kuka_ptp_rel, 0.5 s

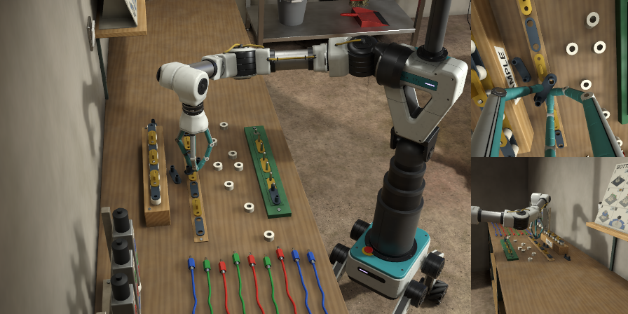R joints 80 61 -53 73 -105 109 95, 592 -455 76, 0 0 -100, -5 100 0, 9, tips 0 -21 199, 4 4 199, -4 4 199. Torso joints 275. Base. Camera 1627 476 1185, -63 -48 -61, -60 80 0

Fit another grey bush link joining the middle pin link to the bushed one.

PTP_REL {A1 -2.20, A2 3.51, A3 0.51, A4 12.90, A5 5.01, A6 0.92, A7 -0.98}
GRIP(9.9)
